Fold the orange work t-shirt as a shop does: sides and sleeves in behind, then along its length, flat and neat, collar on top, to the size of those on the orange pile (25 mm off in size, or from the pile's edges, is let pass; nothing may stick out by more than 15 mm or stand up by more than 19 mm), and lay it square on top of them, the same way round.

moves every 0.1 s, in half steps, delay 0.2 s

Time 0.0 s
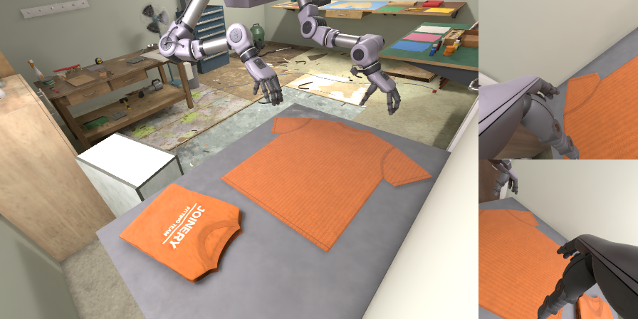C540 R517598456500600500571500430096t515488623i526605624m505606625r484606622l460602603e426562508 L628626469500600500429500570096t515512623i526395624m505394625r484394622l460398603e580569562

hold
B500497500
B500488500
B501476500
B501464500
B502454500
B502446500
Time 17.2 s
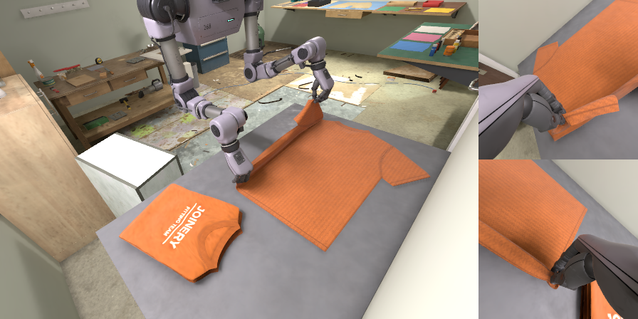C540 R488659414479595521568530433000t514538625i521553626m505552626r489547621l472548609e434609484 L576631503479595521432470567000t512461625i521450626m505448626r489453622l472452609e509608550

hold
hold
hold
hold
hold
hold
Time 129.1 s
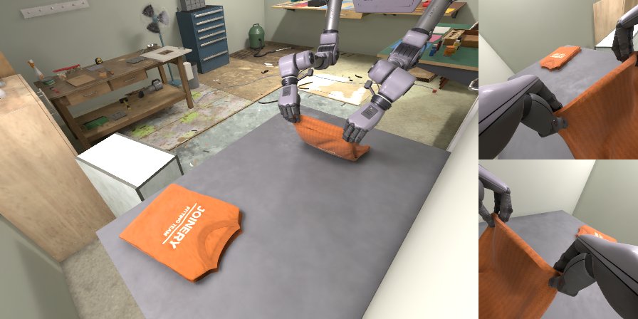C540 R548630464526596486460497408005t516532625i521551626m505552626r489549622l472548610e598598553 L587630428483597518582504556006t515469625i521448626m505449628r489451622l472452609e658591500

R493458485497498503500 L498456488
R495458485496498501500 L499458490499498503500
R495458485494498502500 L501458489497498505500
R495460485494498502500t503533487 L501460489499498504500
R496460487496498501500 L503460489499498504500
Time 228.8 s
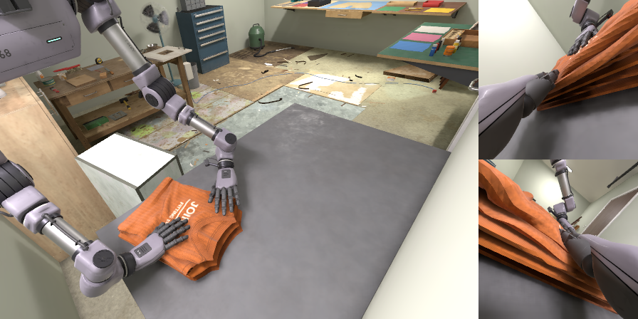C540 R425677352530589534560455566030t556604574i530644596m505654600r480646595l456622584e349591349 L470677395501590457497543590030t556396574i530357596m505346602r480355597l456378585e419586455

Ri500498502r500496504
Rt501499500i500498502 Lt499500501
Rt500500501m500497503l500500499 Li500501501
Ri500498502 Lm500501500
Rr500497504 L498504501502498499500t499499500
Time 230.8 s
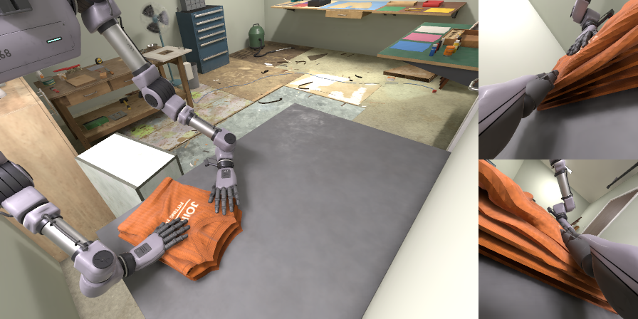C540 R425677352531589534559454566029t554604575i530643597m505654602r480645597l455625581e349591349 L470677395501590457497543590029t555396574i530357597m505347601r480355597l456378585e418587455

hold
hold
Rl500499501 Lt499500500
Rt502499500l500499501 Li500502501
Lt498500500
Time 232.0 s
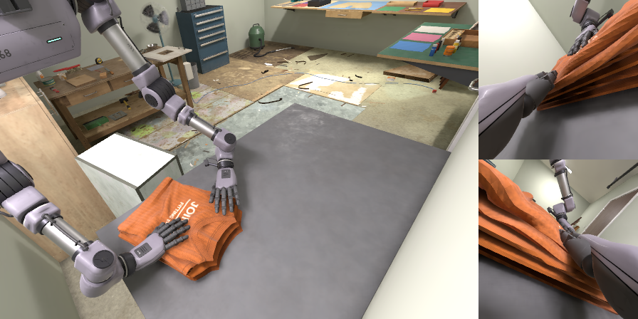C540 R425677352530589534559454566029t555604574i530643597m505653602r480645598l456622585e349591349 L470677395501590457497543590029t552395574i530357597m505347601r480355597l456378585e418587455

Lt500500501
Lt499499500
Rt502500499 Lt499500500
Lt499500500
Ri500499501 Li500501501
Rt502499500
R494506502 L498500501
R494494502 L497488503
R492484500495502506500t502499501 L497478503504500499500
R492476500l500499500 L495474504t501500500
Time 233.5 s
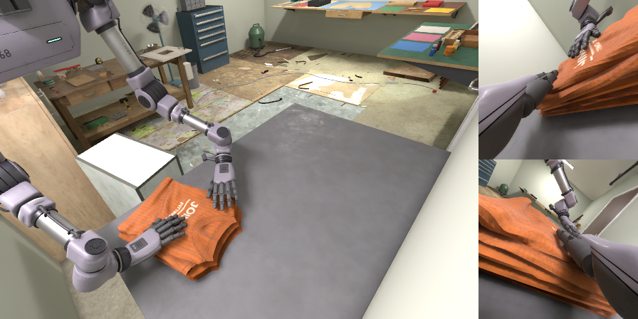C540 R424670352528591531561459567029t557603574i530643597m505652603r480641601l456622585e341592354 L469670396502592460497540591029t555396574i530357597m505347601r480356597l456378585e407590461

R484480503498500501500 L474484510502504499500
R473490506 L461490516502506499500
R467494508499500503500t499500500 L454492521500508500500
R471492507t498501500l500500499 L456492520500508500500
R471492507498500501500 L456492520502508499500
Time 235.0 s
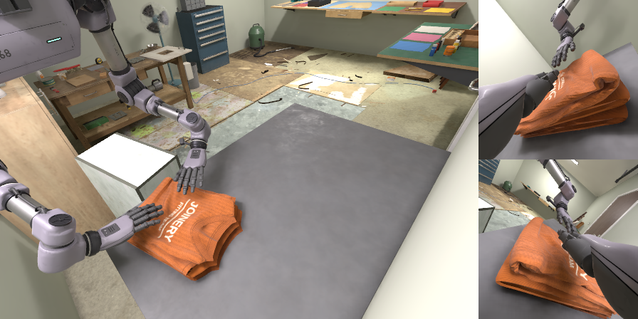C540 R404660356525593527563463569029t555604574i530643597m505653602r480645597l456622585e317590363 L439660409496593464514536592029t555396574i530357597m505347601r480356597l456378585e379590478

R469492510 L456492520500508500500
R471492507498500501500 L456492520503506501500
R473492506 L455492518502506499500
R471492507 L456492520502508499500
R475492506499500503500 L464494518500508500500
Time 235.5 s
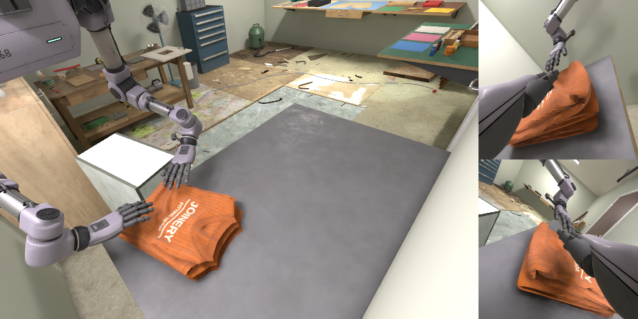C540 R396658358524594526563465569029t556604574i530643597m505653602r480645597l456622585e310589365 L428658414493594466519535592029t555396574i530357597m505347601r480356597l456378585e372588482

L482498508
L494500502
hold
R500500500
R498504501 L500502500
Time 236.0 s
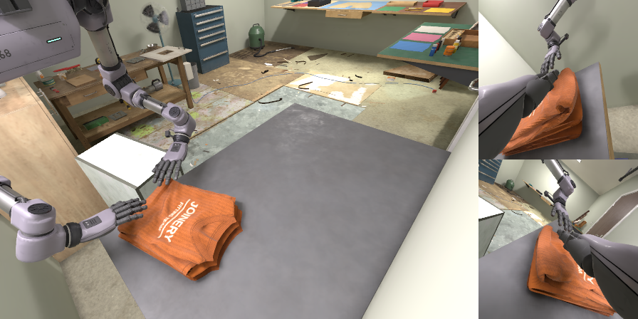C540 R392657359523594525563466570029t556604574i530643597m505653602r480645597l456622585e306587367 L420657417492594466523535591029t555396574i530357597m505347601r480356597l456378585e367586485

R497508499502500499500 L500508500
R497514497501498497500 L500514500498500501500
R495518497501498497500 L500518500
R495522497503500497500 L501522502498500501500
R495524497503500497500 L498524501496500501500
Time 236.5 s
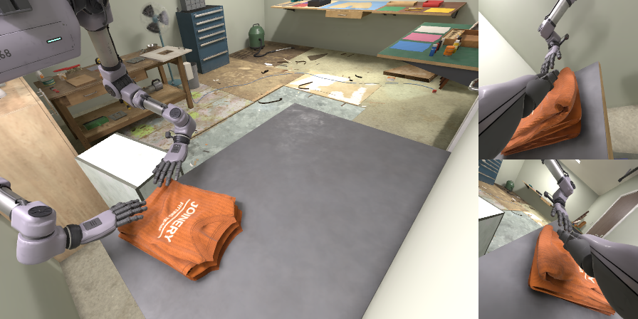C540 R391659359523594526563465570029t556604574i530643597m505653602r480645597l456622585e306587365 L420659417492593465523536591029t555396574i530357597m505347601r480356597l456378585e368586484

R494526495503500497500 L498526501496500501500
R494528495503500497500 L499528503496502501500
R494530495503498497500 L499528503496502501500
R494528495503498497500 L498528501494500502500
R494528495503500497500 L498528501
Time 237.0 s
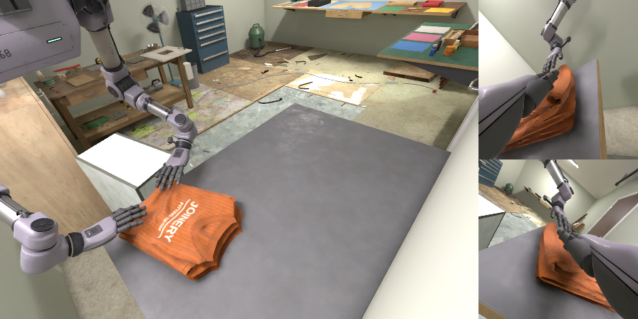C540 R390666358526592529561461569029t556604574i530643597m505653602r480645597l456622585e308588361 L420666417491592462523539589029t555396574i530357597m505347601r480356597l456378585e372587483

R492530496503500497500 L498528501496500501500
R492528496 L498528501496502501500
R494526495503500497500 L501526502496502501500
R495526497 L499526503496500501500
R494522495504500499500 L498524501496500501500
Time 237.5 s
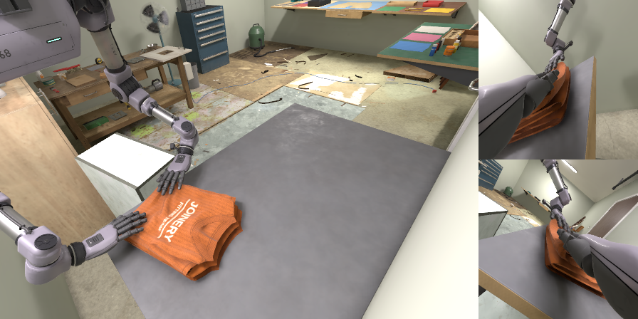C540 R388673357528591531560458568029t556604574i530643597m505653602r480645597l456622585e311589357 L419673417489590459523543587029t555396574i530357597m505347601r480356597l456378585e377589480

R495520497 L498522501
R495518497501498497500 L498520501498500501500i500501501
R495516497l500500501 L498516501m500500501
L499512503i500502503m500501502r500501502
Ri500498503m500498502r500498503
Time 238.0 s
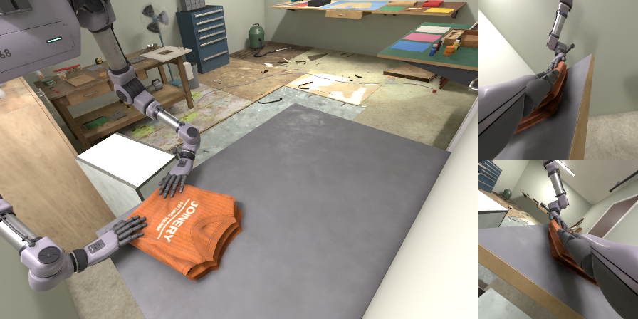C540 R388678356530589534558454567031t556604574i530644595m505655600r480646596l456623584e315590354 L419678417489589455523546586031t556396574i531355595m505345600r480354596l455377584e381590478

Rt499500500i500497504m500497503l501498503 Li499504505m500503503
Rm500497504r500497504 Lm500503504r500503504l501502503
Ri499496504m500497504l501497503 Li499505505l501503503
Ri499496504r500496504l501497503 Lm500503504r500503504
Ri499496504m500496504 Li499505505l501503503
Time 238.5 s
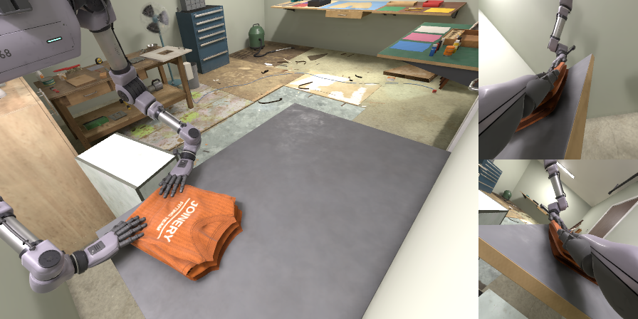C540 R388678356531589535558454567031t555604574i531645595m505655600r480646596l455623584e315590353 L419679417489588454523547585031t556396574i530355595m505345600r480354596l455377584e382590478

Ri499496505 Lm500503503r500503504
Li499504505
Rr500496504 L497506503i499504506m500503503r500503503l501502503
R493494498i499496505m500496504l501498503 L499496503m500503503r500503502
R494482495497500505500 L499484503t499499500m500503503
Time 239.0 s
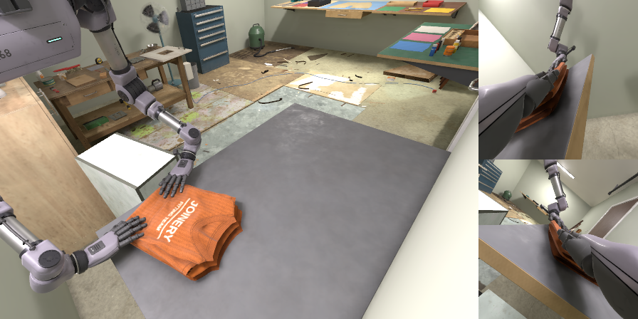C540 R388678356531588535558453567030t555604574i530644596m505654601r480645597l456622585e315590353 L419678417489588454523548585030t556396574i530356596m505346601r480355597l456378585e381590478

R495476497i499496504 L499478503508500500500i500502502
R499472498497500505500i500498502m500499502 L503472501i500501501
R501468497i500499500m500502499r500501499l500501499 L504468501t501501500i500500499m500499499r500499499l500499499
R501468497497500503500i500503497m500503497r500503498l500502498 L503470501504500499500t501500500m500498498r500498499
R501468497i500503496r500503497 L503470501i500497496r500498499l500499498
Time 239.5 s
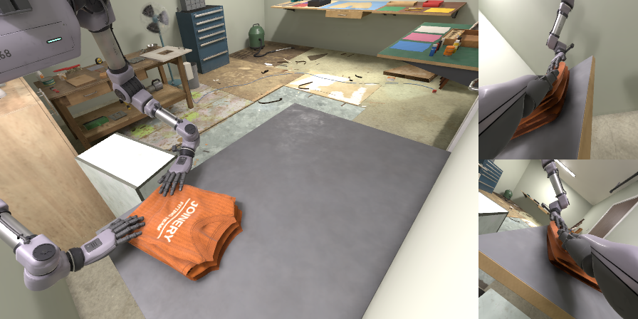C540 R387673356528590533559456568026t555604574i530640601m505651605r480642600l456620588e310589355 L420673418489590457523544587026t555396574i530361602m505349604r480358599l456380587e377588482

R501470496499502503500i500503497l500501499 L504470501503500501500r500499499l500499499
R510468484497506505500r500501498 L518468503506496500500
R516468472494510508500r500502497 L532468501510490499500
R519468467490510509500 L538468501512488498500i500496496
R520468464491512511500 L540468502515488500500
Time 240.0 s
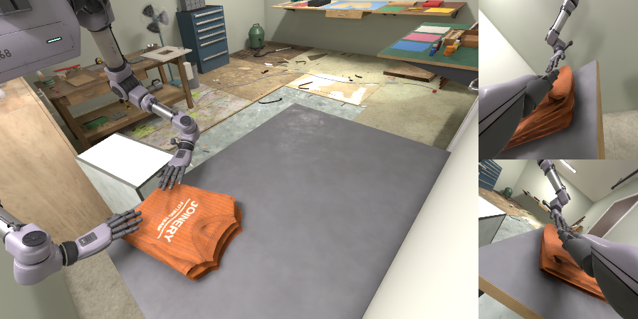C540 R388664353526592530562460567029t555604574i530643597m505653602r480643600l456622585e305587356 L422665418490592461522540589027t556396574i530361602m505347602r480355597l456378585e374587485

R519470467493512511500 L539468504515488500500
R518468465493512511500r500503497 L540468502512488498500i500497496
R518468465492512509500 L539470503512488498500i500498497
R520468464490512509500r500503496 L540468502514488498500
R521470466491510511500r500502497 L538468501514490498500
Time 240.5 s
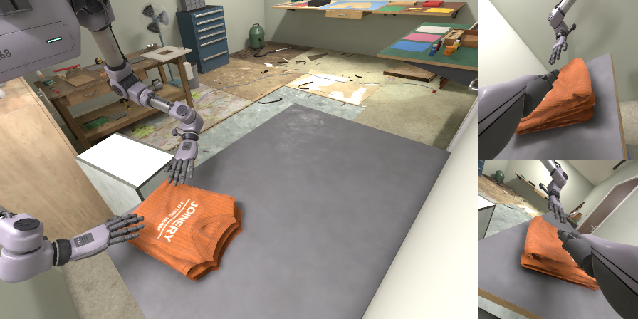C540 R393657344520596522572471563029t555604574i530643597m505653602r480643600l456622585e304587355 L432657419494595471513530595029t556396574i530358599m505347602r480355597l456378585e374586486

R521468466493512511500r500500499 L540468500513490500500
R521468466493512511500r500499501 L540470502513488500500
R519470467491510511500r500499501 L539470503512488498500
R521470466491512511500 L539468503514488498500
R519470467493512511500 L539468503515488500500
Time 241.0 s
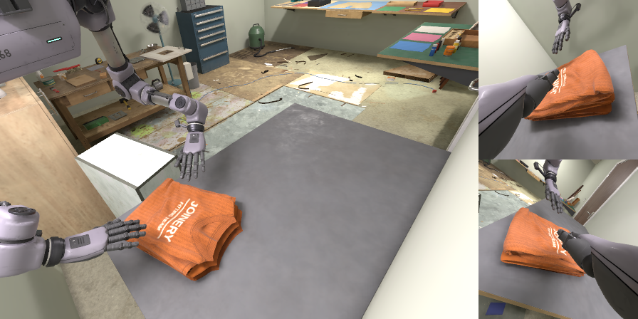C540 R398647334512599512581484556029t555604574i530643597m505653602r480645597l456622585e308588353 L444648421497599483501517599028t556396574i530359600m505347602r480355597l456378585e377587485

R518468465493512511500 L540468502515488500500
R518468465491510511500 L540470500512490498500
R521468466491510511500 L538470501512490498500
R521468466491512511500 L540468502515488500500
R521468466493512511500 L540468502515488500500
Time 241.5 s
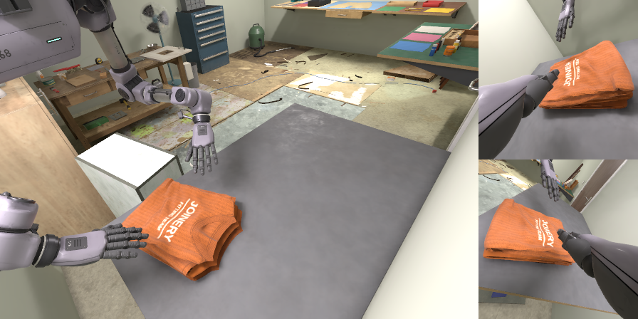C540 R403639324502600504588496548029t555604574i530643597m505653602r480645597l456622585e315590351 L454640422499600495491505599028t556396574i530359600m505347602r480355597l456378585e383589480

R519470467492510509500 L539470503512490498500
R512482479495506506500 L523480501508494500500
hold
hold
R498500501498500501500
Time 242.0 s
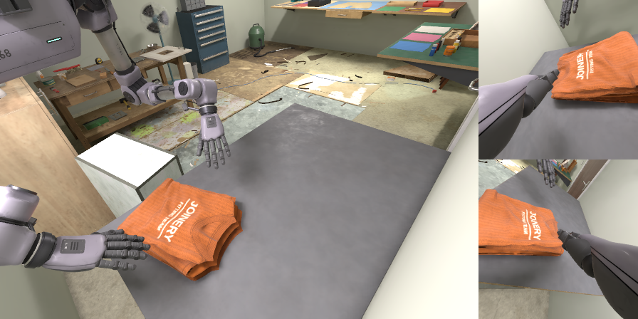C540 R407633317496600498591505541029t555604574i530643597m505653602r480645597l456622585e321591349 L463633423499600505483495598028t556396574i530359600m505347602r480355597l456378585e388590476

hold
R500500500
R501504502502498499500 L500504500
R502518508505494494500 L496518493494506500500
R505534515507488489500 L489534487485510500500
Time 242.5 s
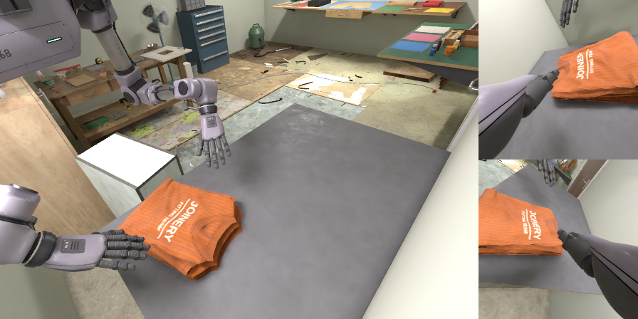C540 R407633317495600497591506540029t555604574i530643597m505653602r480645597l456622585e322591349 L463633423499600505483495598028t556396574i530359600m505347602r480355597l456378585e388590476

R507542521508482487500 L485542486483512499500
R507542523508482487500 L487544485483512499500
R509542520510482486500 L488544483481514500500
R507542521511484488500 L488542483483514499500
R508542518509484489500 L488542483483514499500
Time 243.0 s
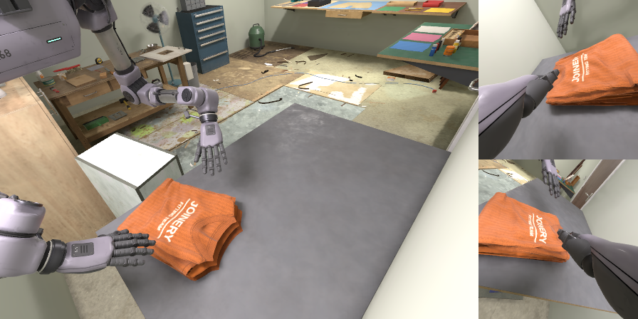C540 R409642322504600504585494552029t555604574i530643597m505653602r480645597l456622585e321590348 L460643419499600493492507599028t556396574i530359600m505347602r480355597l456378585e388590478

R509542520508482487500 L488544483482514502500
R509542520510482486500 L489544485484512501500
R507544521510482486500 L486544483483512499500
R506542519508484487500 L486542481483512499500
R508542518509484489500 L488544483484514501500
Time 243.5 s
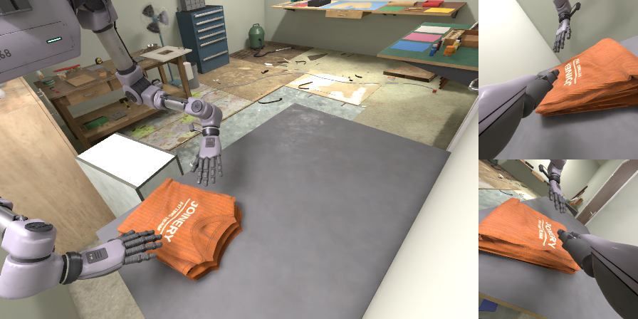C540 R411653328514598515574479564029t555604574i530643597m505653602r480645597l456622585e325591346 L457654414497597477505523597028t556396574i530359600m505347602r480355597l456378585e391590476

R509542520509482489500 L489544485484514501500
R508540518509484489500 L489542485484512501500
R504534513508490491500 L493534490490508501500
R502524506 L496522495496504501500
R501520502502498499500 L499518496498502501500
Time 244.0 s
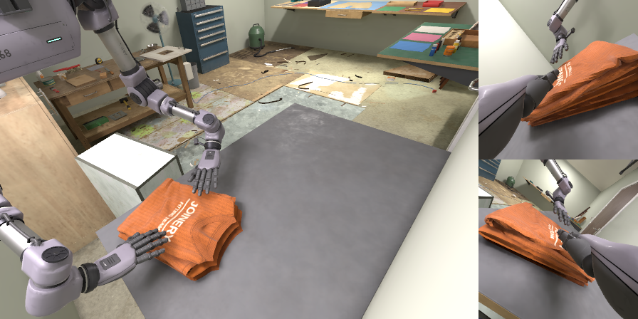C540 R413663333521595525562468571029t555604574i530643597m505653602r480645597l456622585e332591344 L453665409494593464515536592028t556396574i530359600m505347602r480355597l456378585e396591472

R503518501500498500500 L499518498498502501500
R503518501500498500500 L499520498
R503520501502498499500 L499520498498502501500
R501520502 L499518498
R501518502501498497500 L501518497
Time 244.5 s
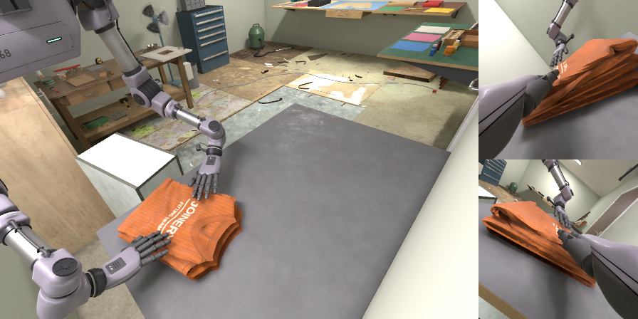C540 R414670334522594527559465572029t555604574i530643597m505653602r480645597l456622585e338591342 L453671408493592462517539590028t556396574i530359600m505347602r480355597l456378585e402591468

R501518502 L499520498500502500500
R503520501 L499518498498502501500
R503520501500498500500 L499518498498502501500i500498497
R503518501502498499500 L500520500i500497496
R500512500 Li500497496
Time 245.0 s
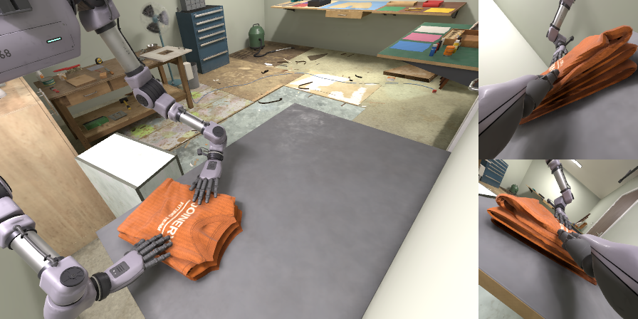C540 R414675335523593529558463573030t555604574i530643597m505654602r480645597l456622585e343590340 L453676407492591460518541589028t556396574i530359600m505347602r480355597l456378585e406590465

hold
R497504499m500498502 Li500498496r500501501
R497504497 L498506501i500498496
R496504493i500498502m500498503r500499502l500500499 Li500498496r500501502
R495504491l500500499 L499506503t499500501i500498495
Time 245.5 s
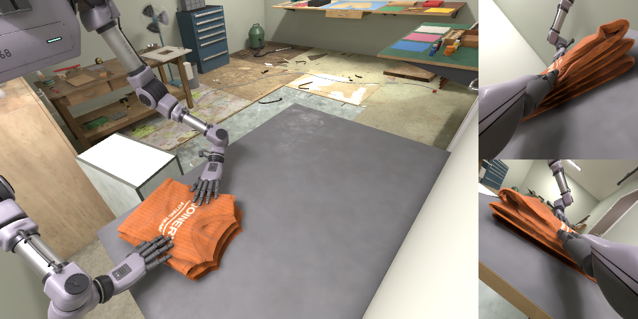C540 R415676335524592530557461573031t555604574i530644596m505655600r480645596l456623585e345589339 L453677407491591459519542589030t556396574i530356596m505346601r480355596l456377585e408590464

R495502491m500497504l500500499 Li500498494r500502502l500501501
R493502492l500499499 Li500497493m500502502r500502502
R493504492i500497503m500496504r500498502l500499498 Lt501501500l500502501
R493504492r500498502l500499499 L499504503i500501502m500502503r500502502
R493504490m500496504l500501498 Li500503505
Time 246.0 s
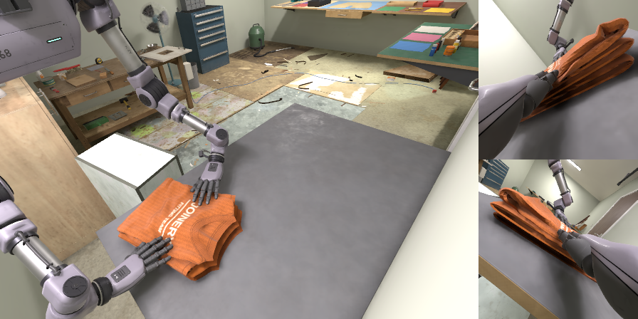C540 R414676333524592530557461573030t555604574i530644596m505655601r480646597l456620588e345589338 L453677407491591459519542589032t555396575i531353590m505346601r480354597l456378585e408590464

R493504490r500498502 Lr500503503
R493504490i500497503l500502499 L499506504t500499500i500502504m500503503
R493504490i500497504 Li500503504l500501502
Rm500496504r500498502
Rr500497502 Li500503504m500503503
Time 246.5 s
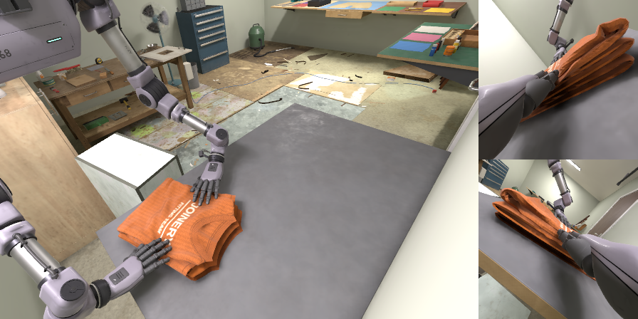C540 R414676332524592530557461573030t555604574i530643596m505654601r480645597l456622585e345589337 L453677407492591459519542589031t556397575i531355594m505346601r480355597l456378585e408590464

Rm500496505
hold
Rr500498503
Rr500497503
Rr500498503 Li500503503r500502503
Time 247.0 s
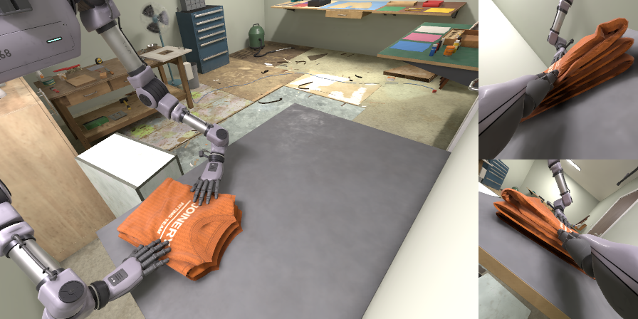C540 R413676331524592531557461573030t555604574i530644597m505654602r480644597l456622585e345589336 L453677407491591459519542589030t555396574i530356596m505347602r480355597l456378586e408589464

Lm500503503
Ri500497504
Lr500503503
Ri499496504 Li500503503
Ri500497503 Lm500502503l500500501
hold
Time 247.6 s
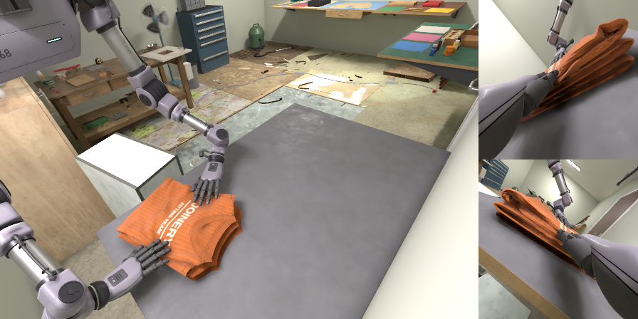C540 R413676331524592531557461573030t555604574i530644597m505654602r480645597l456622585e345589336 L453677407491591459519542589029t555396574i530357597m505347602r480355598l456378586e408589464

Ri500497503
Lt501500500i500503504l500501500
hold
R497498497 L499498504
R497488497497500503500 L499490504
